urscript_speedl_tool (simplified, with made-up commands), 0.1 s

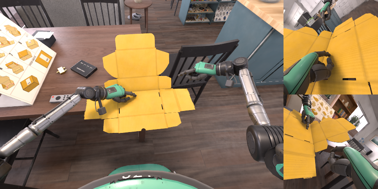R 264 517 462, -31 94 15, -85 -34 40, 0, tips 33 78 95, 29 110 122, 6 40 64, -10 38 59, -22 37 55. L -95 582 365, 18 98 12, -82 21 -53, 0, tips 33 -78 95, 29 -116 119, 5 -40 64, -10 -38 58, -22 -38 54. Base. Head -4 50. Camera 1324, 1 82 58, 100 -1 0

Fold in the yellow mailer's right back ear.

right: speedl(in_tool([0.000, 0.000, 0.000, 0.00, 0.00, 0.00]), a=5)
right: rq_move(255)
right: set_thumb([0.000, 0.000, 0.000])
right: set_index([0.000, 0.000, 0.000])
right: set_middle([0.000, 0.000, 0.000])
right: set_ring([0.000, 0.000, 0.000])
right: set_little([0.000, 0.000, 0.000])
left: speedl(in_tool([0.000, 0.000, 0.000, 0.00, 0.00, 0.00]), a=5)
left: rq_move(255)
left: set_thumb([0.000, 0.000, 0.000])
left: set_index([0.000, 0.000, 0.000])
left: set_middle([0.000, 0.000, 0.000])
left: set_ring([0.000, 0.000, 0.000])
left: set_little([0.000, 0.000, 0.000])
set_base([0.000, 0.000, 0.00])
set_head([0.00, 0.00])
